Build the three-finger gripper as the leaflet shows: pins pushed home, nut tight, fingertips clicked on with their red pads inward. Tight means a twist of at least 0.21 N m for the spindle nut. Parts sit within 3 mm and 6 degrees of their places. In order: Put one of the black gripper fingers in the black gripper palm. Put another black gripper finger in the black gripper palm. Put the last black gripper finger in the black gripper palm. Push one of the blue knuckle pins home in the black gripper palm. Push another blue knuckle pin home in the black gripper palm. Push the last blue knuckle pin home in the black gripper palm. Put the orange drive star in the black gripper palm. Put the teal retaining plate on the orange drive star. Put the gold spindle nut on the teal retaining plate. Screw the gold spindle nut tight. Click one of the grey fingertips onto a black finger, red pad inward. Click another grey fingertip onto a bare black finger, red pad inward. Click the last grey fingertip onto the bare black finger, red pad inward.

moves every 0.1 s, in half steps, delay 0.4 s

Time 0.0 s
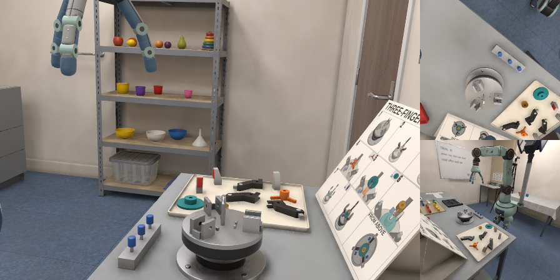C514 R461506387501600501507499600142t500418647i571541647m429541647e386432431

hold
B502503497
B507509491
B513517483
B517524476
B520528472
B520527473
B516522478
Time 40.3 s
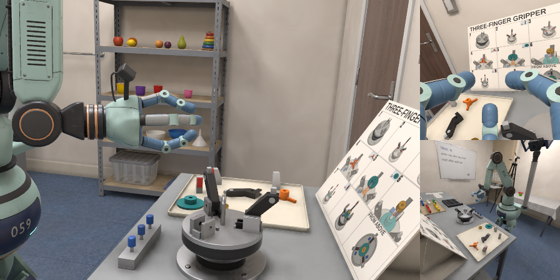C514 R493532421596500528519572433037t500474647i523513647m477513647e426447420

B498479497
B499485498
hold
hold
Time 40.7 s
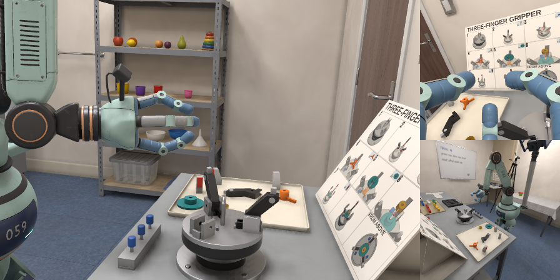C514 R492532416596500527519571433037t500474647i523513647m477513647e424447416

hold
hold
hold
hold
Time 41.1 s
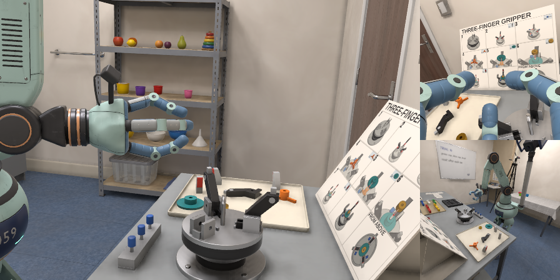C514 R490532409596500527519572433037t500474647i523513647m477513647e422447409

hold
R499494513501490504500
R497488527505478509500
R496484545510464515500
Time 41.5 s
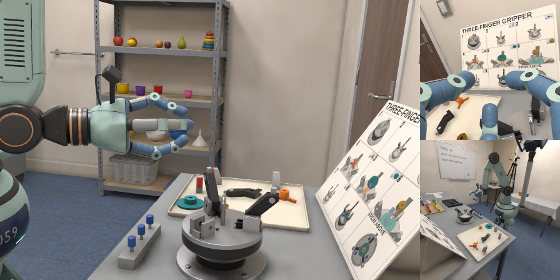C514 R490532410596500527519572433037t500474647i523513647m477513647e423447409

R495484558512452521500
R488486563510446526500
R483492560508444527500
R477496558505444530500
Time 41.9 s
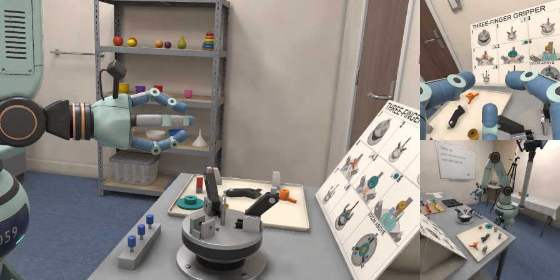C514 R490531413594502534522573436037t500474647i523513647m477513647e421446411

R473498553501444530500
R469500548498444529500
R467502543494444530500
R464502535490444530500
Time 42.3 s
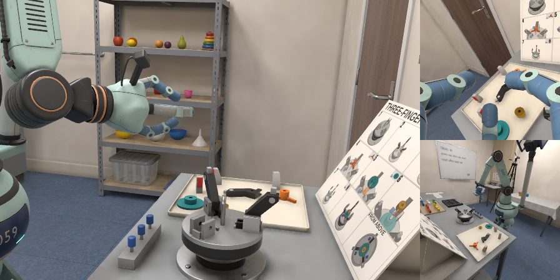C514 R487528427573513567529583452036t500474647i523513647m477513647e417442415

R462504530487446528500
R462506523485446527500
R463508516482446526500
R465510509477446524500
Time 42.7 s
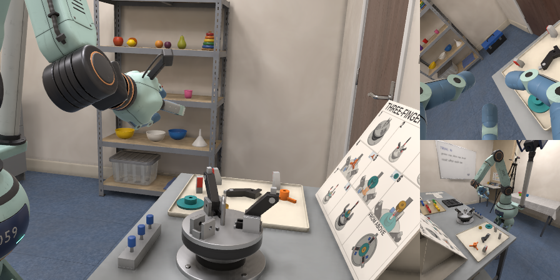C514 R479529439535527590528588462036t500474647i523513647m477513647e419443418

R467510504474448521500
R471510498470448518500
R475512490469448514500
R482514486467448509500
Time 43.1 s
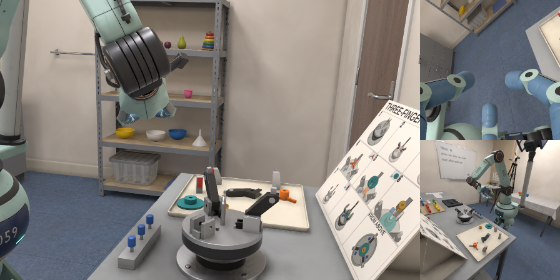C514 R468531445485542589524589462036t500474647i523513647m477513647e423444420

R488514481465448505500
R497516480464450501500
R502516478464448497500
R510516475465448492500
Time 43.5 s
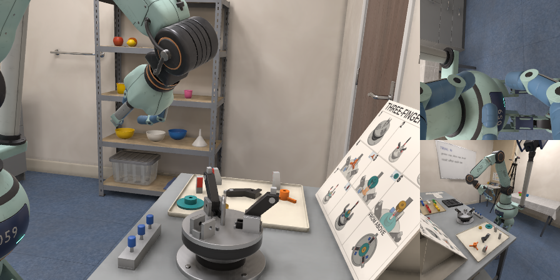C514 R461534443448556564531582452036t500474647i523513647m477513647e428446424

R518518476466450490500
R527518477466450485500
R535518480469450480500
R542518486472450477500
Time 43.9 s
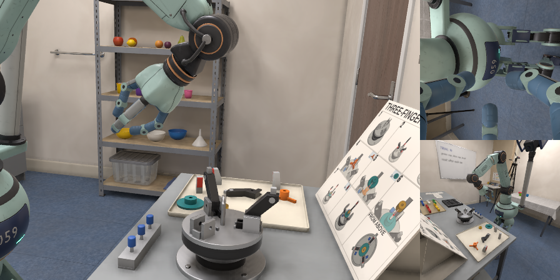C514 R460538437432569523551568448036t500474647i523513647m477513647e431447431

R548518490475450473500
R556520495478448470500
R559520503481448469500
R563520512487448466500
